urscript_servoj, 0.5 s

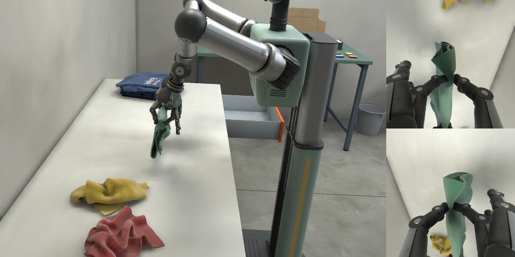R joints 116 22 -116 124 -67 -9 9, 491 -87 992, 34 -1 -94, -94 0 -34, 4, tips 0 -11 144, 23 78 145, 0 10 144, -23 78 145. L joints 119 21 -119 125 -65 -8 11, 490 89 996, 35 0 -94, 94 2 35, 3, tips 0 12 144, 23 -82 144, 0 -9 144, -23 -84 143. Torso joints 758. Base. Camera 354 1533 1625, 0 -91 -41, -100 -2 5
servoj([2.0192, 0.3880, -2.0270, 2.1657, -1.1768, -0.1537, 0.1587]) # right
rq_move(248) # right
set_thumb([0.000, -0.011, 0.144]) # right
set_index([0.023, 0.078, 0.145]) # right
set_middle([0.000, 0.010, 0.144]) # right
set_ring([-0.023, 0.078, 0.145]) # right
servoj([2.0688, 0.3712, -2.0726, 2.1776, -1.1258, -0.1395, 0.1869]) # left
rq_move(250) # left
set_thumb([0.000, 0.012, 0.144]) # left
set_index([0.023, -0.082, 0.144]) # left
set_middle([0.000, -0.009, 0.144]) # left
set_ring([-0.023, -0.084, 0.143]) # left
set_torso([0.758])
set_base([0.000, 0.000, 0.0000])

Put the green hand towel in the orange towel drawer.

servoj([2.0189, 0.3890, -2.0275, 2.1658, -1.1762, -0.1552, 0.1593]) # right
rq_move(255) # right
set_thumb([0.000, 0.014, 0.130]) # right
set_middle([0.000, -0.026, 0.122]) # right
set_ring([-0.023, 0.077, 0.146]) # right
servoj([2.0686, 0.3698, -2.0728, 2.1766, -1.1263, -0.1399, 0.1865]) # left
rq_move(255) # left
set_thumb([0.000, -0.011, 0.130]) # left
set_middle([0.000, 0.024, 0.123]) # left
set_ring([-0.023, -0.089, 0.140]) # left
set_base([-0.043, -0.072, -0.0017])
